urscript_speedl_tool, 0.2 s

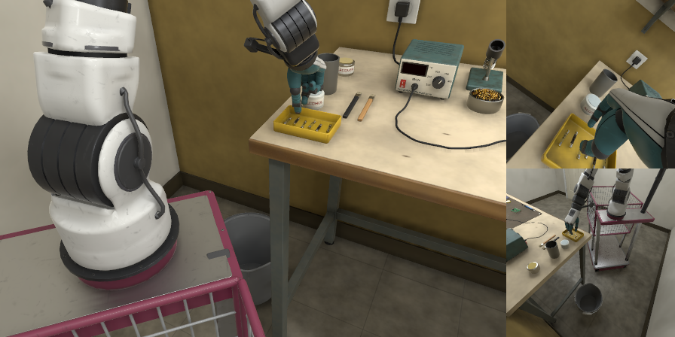R 91 406 785, 0 100 1, 44 -1 90, 15, tips 15 26 124, 16 67 125, 6 44 74, -10 40 66. Camera 1320, -2 60 80, 100 4 0

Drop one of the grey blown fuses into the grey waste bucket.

speedl(in_tool([0.033, -0.008, 0.047, 0.01, -0.02, 0.10]), a=5)
rq_move(216)
set_thumb([0.000, 0.000, 0.000])
set_index([0.000, 0.000, 0.000])
set_middle([0.000, 0.000, 0.000])
set_ring([0.000, 0.000, 0.000])
